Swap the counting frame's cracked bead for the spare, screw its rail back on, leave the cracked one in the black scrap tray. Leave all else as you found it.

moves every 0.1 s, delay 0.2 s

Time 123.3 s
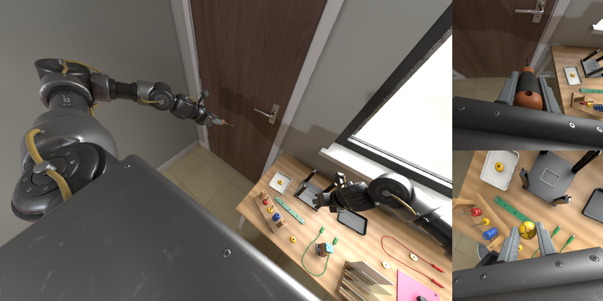C552 R602666308501596526600500497029e629591238 L490625395561567542556500417032e391553350

R563477492500518500500e516476484
R562477492500518500500
R562477493500518499500
R563476493500518499500
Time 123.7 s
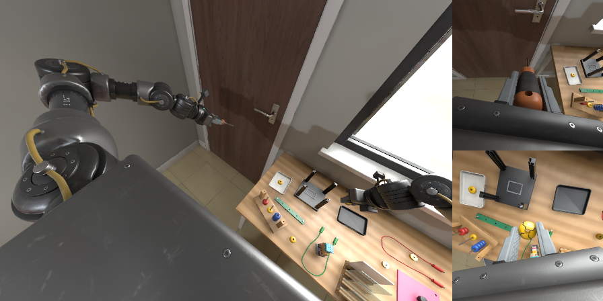C552 R627656305507597525596501472029e637580231 L490624395561567542556500417032e391553350

R561477492500518500500e508475495
R556479492500517500500e506476499
R549481493500515499500e504480501
R535487495500511499500
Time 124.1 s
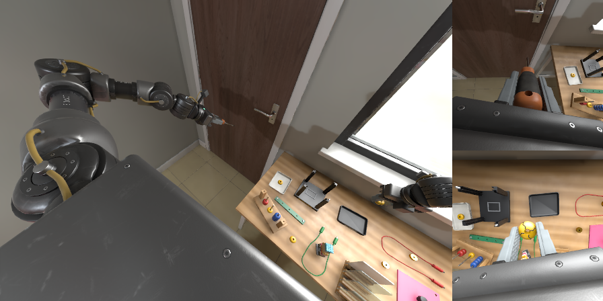C552 R651648302513597523587501450029e641572227 L490624395561567542556500417032e391553350

R522491498500506499500
R511496499500503500500
hold
hold
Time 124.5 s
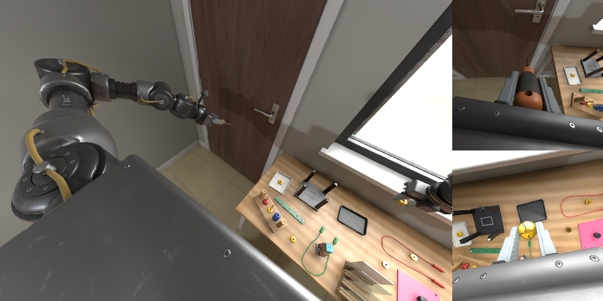C552 R664643300516596521579500439029e642566227 L490624395561567542556500417032e391553350

hold
R500501499 L500501500
R500505499e500504500 L500505500e501501501
R500510500e500510501 L500510500e501507501
R500516500e500516501 L500515500e500515500
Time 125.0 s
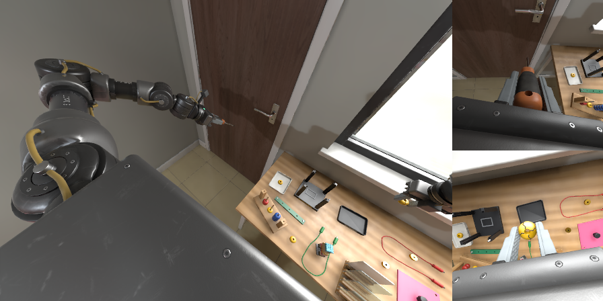C552 R664643300516596521579500438029e642566228 L490625396561567542556500417032e391553350

R500521500e500521501 L500520500e499521499
R500525500e500523500 L500525500e501523501
R500528500e499526501 L500528499e501524501
R500524500e500523500 L500524499e501523501
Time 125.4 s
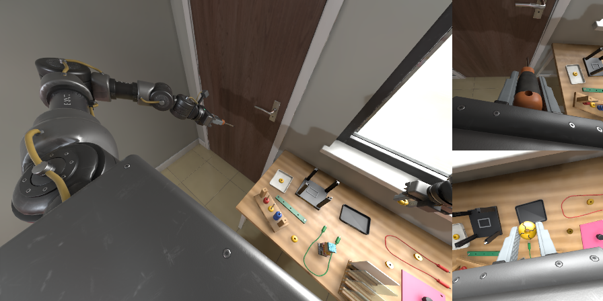C552 R664643300516597521579500438029e642565228 L490625396561567542556500417032e392551350

R500521500e500522500 L500521500e499522499
R500520499e500521500 L500519500e500521500
R499520499e500520500 L499519500e500519500
R499520500e500520500 L500519500e500519500
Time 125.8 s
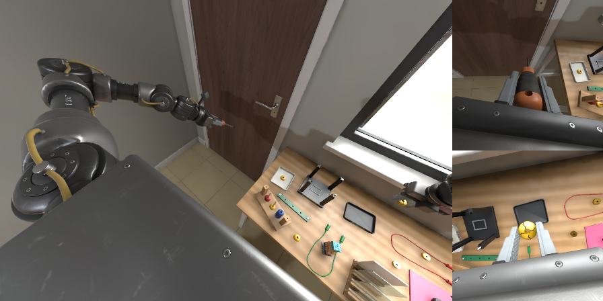C552 R664644300516596521579500438029e641566228 L490627395561567542556500417032e392552351

R500519500e500520501 L500519500e499520500
R501518500e500519500 L500518499e499519499
R500519500e500519500 L500518499e499519500
R499520500e500520500 L500519500e500520500
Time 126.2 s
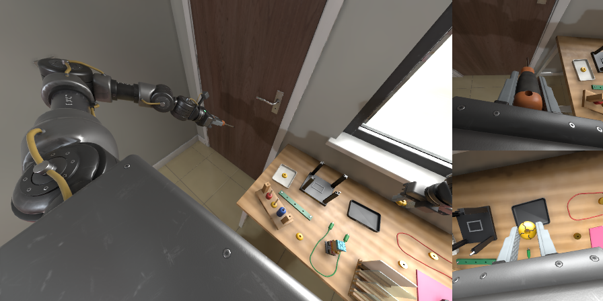C552 R664645300516597521579500438029e641567228 L490627396561567542556500417032e392552351

R500520499e500520500 L500520500e500521500
R500518499e501518500 L500519500e500519500
R500519500e500520500 L500520500e499520500
R500520500e500521501 L500520499e500520500
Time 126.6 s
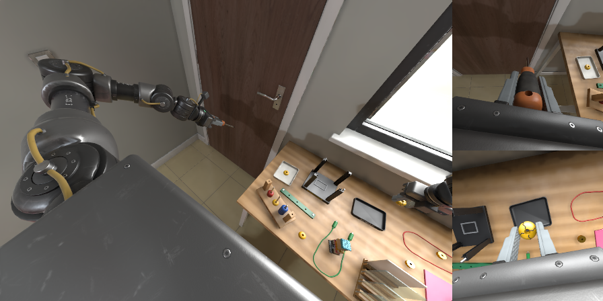C552 R664645300516597521579500438029e641567228 L490627395561567542556500417032e392552351

R500520500e500521501 L499520499e499521499
R500522500e500521500 L500520500e499521500
R500520500e500521500 L500520500e500521500
R500521499e500521500 L500521500e500521500
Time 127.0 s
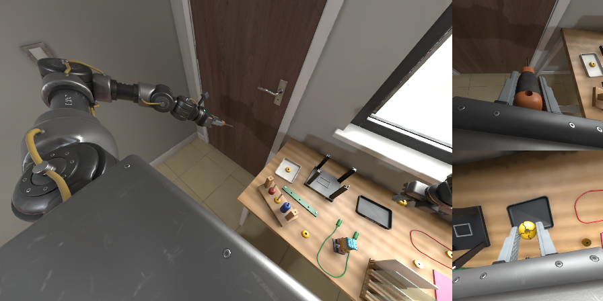C552 R664644301516596521579500438029e641566228 L490626395561567542556500417032e392552351

R500519500e500519500 L500519500e500520500
R500520499e500519500 L500519499e499519500
R500518500e500518500 L500517500e499518500
R500518500e500518500 L500517500e499518500
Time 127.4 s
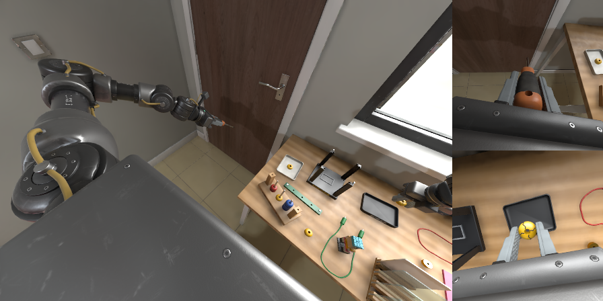C552 R664645300516596521579500438029e641567228 L490627396561567542556500417032e392552351

R500516500e500518500 L500515500e499518499
R500512500e501515500 L500512499e498516499
R500506499e501509500 L500506500e498511500
Le500504500
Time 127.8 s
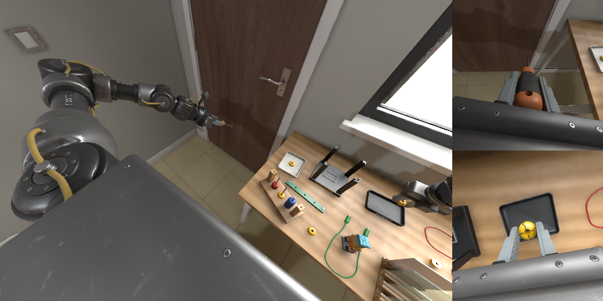C552 R664644300516596521579500438029e641567228 L490626395561567542556500417032e392552351

hold
L500500499
hold
hold
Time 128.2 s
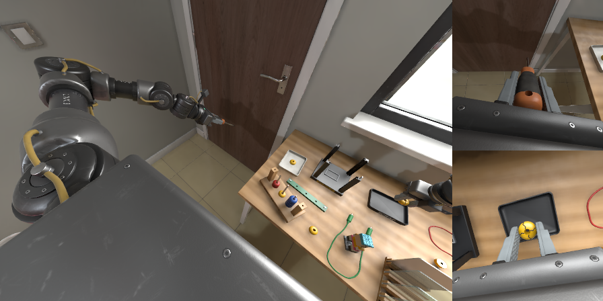C552 R664642300516596521579500438029e642566228 L490624396561567542556500417032e392552350

R500506501
R501514501
R502526502
R503534503
R503533503499500499500
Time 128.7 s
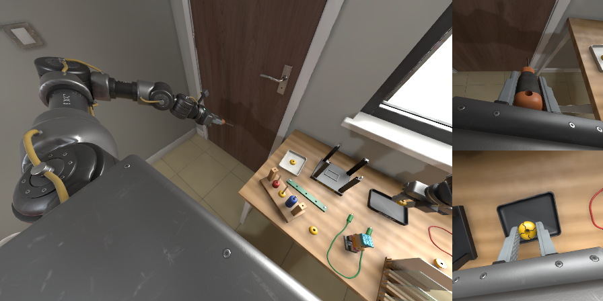C552 R664646301516597521579500438029e642567228 L490624395561567542556500417032e392552350

R502526502
R501518501
R500514500
R500507500
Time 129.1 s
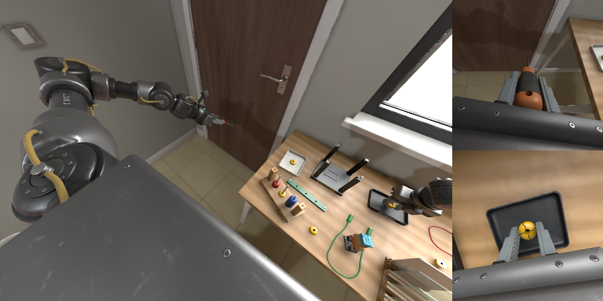C552 R665658302516597520579499438029e639573231 L490624395561567542556500417032e392552350

hold
hold
R500500499500500500513
hold
hold
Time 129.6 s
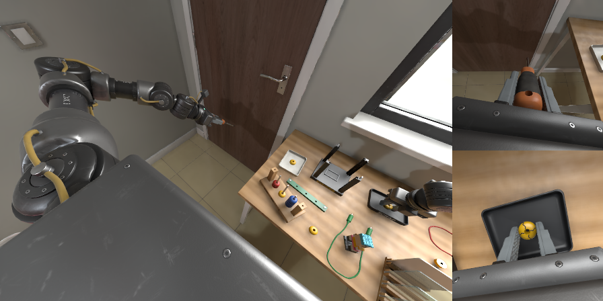C552 R665660302517597520579499438029e638575232 L490624395561567542556500417032e392552350

R500500500
hold
hold
R500494500
